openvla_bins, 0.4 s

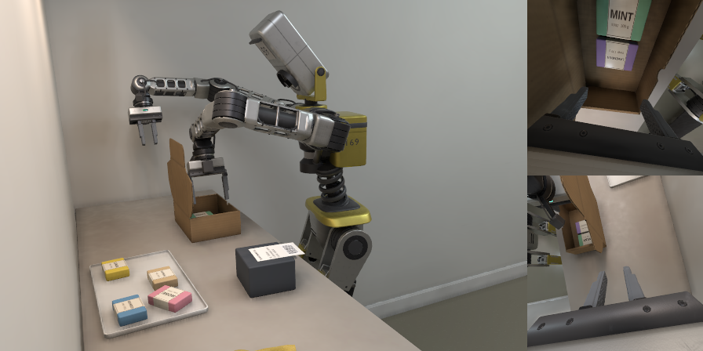R -398 -120 1554, 20 96 -17, -92 13 -37, 30. L -167 71 1391, 15 99 -6, 95 -13 29, 93. Base. Camera 1371, -4 -97 -23

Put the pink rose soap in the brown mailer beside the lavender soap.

128 128 128 128 128 128 70 168 122 51 150 171 134 216 128 128 128
